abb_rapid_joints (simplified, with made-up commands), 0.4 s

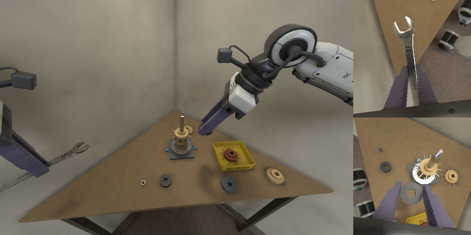R joints 89 55 -68 117 -81 83 2, 438 -140 228, 21 39 -89, 88 -47 0, 44. L joints 138 64 -120 120 114 -93 -1, 359 290 222, 0 0 -100, -80 -60 0, 17. Torso joints 326. Base. Camera 154 -12 506, 77 -11 -64, -14 -99 0
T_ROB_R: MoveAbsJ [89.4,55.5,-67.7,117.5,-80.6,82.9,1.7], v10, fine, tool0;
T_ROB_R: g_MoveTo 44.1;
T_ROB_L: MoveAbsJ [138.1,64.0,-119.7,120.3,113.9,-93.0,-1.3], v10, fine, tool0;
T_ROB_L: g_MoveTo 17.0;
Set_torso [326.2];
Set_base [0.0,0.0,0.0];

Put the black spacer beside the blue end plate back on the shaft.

T_ROB_R: MoveAbsJ [93.0,39.0,-68.1,95.2,-79.9,87.3,-10.6], v300, fine, tool0;
T_ROB_R: g_MoveTo 34.2;
T_ROB_L: MoveAbsJ [138.1,64.0,-119.7,120.3,114.0,-93.0,-1.3], v10, fine, tool0;
T_ROB_L: g_MoveTo 0.0;
